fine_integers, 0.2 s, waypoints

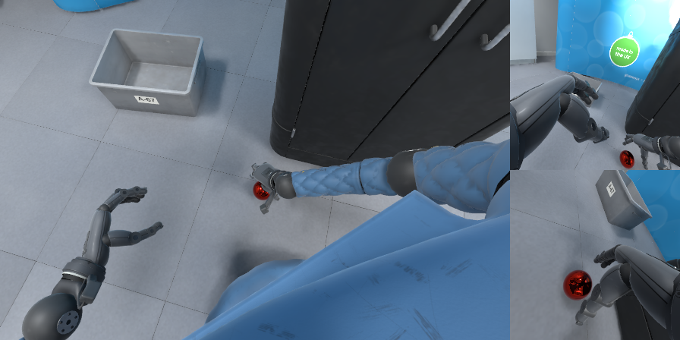R 502 -196 124, -9 -11 -99, 98 16 -10, 96, tips 17 -13 121, 29 106 123, 6 107 124, -13 40 67. L 500 112 441, 10 -80 -59, -99 -1 -15, 62, tips 17 -7 123, 27 -86 125, 6 -86 125, -16 -87 121. Head -30 69. Camera 289 -28 969, 31 -18 -93, -50 -87 0
50202,-19564,12369,20243,23895,-2167,9600,1733,-1337,12145,2906,10595,12347,560,10749,12399,-1311,4038,6681,49951,11197,44056,16450,-17515,9950,6239,1689,-734,12330,2716,-8618,12450,560,-8629,12466,-1614,-8653,12106,-5251,11995

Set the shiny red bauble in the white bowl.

50288,-19418,9828,20257,23923,-2162,9600,1782,-1336,12185,2891,10588,12385,560,10735,12401,-1307,3991,6715,49950,11201,44064,16448,-17511,9948,6216,1651,-794,12367,2698,-8566,12470,560,-8659,12446,-1601,-8606,12111,-5265,11974
